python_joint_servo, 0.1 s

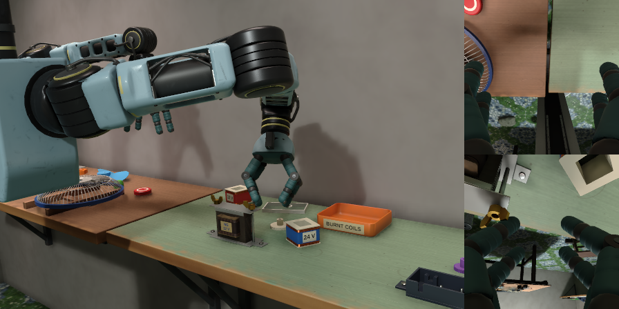R joints 109 57 -120 97 105 -104 102, 394 -344 104, -44 -20 -88, 41 -91 -1, 40, tips 18 -29 131, 19 27 131, -19 27 131, -19 -27 131. L joints 108 31 -90 100 -73 97 -20, 440 79 226, 0 0 -100, 0 -100 0, 112, tips 19 66 131, 19 -66 131, -19 -66 131, -19 66 131. Torso joints 640. Base. Camera -332 -894 367, 73 65 -18, 65 -75 -6
right.servo_j([1.901, 0.995, -2.087, 1.696, 1.829, -1.810, 1.777])
right.gripper.move(0.040)
right.move_thumb(0.018, -0.029, 0.131)
right.move_index(0.019, 0.027, 0.131)
right.move_middle(-0.019, 0.027, 0.131)
right.move_ring(-0.019, -0.027, 0.131)
left.servo_j([1.880, 0.541, -1.566, 1.739, -1.281, 1.687, -0.355])
left.gripper.move(0.112)
left.move_thumb(0.019, 0.066, 0.131)
left.move_index(0.019, -0.066, 0.131)
left.move_middle(-0.019, -0.066, 0.131)
left.move_ring(-0.019, 0.066, 0.131)
torso.move(0.640)
base.move(0.000, 0.000, 0.000)

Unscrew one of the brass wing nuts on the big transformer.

right.servo_j([1.870, 0.903, -2.059, 1.648, 1.862, -1.797, 1.819])
right.gripper.move(0.038)
right.move_thumb(0.018, -0.027, 0.131)
